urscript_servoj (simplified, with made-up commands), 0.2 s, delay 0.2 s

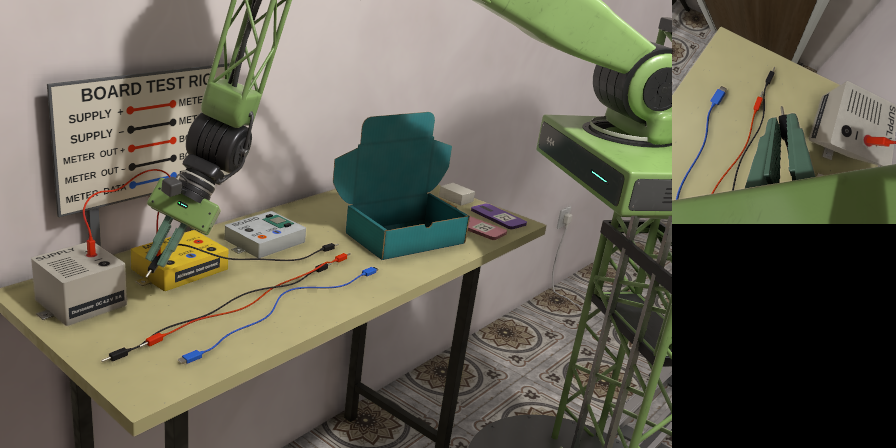R joints -2 61 104 121 28 -12, 958 129 914, 45 42 -78, 88 -32 34, 10. Torso joints 857. Base. Camera 878 1272 1502, -18 -90 -40, -98 16 8
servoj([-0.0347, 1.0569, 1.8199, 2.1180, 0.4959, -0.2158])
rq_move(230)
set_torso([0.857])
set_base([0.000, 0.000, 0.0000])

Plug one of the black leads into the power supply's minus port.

servoj([-0.0750, 1.0306, 1.7761, 2.0773, 0.2709, -0.3638])
rq_move(255)
set_base([0.000, 0.000, 0.0001])
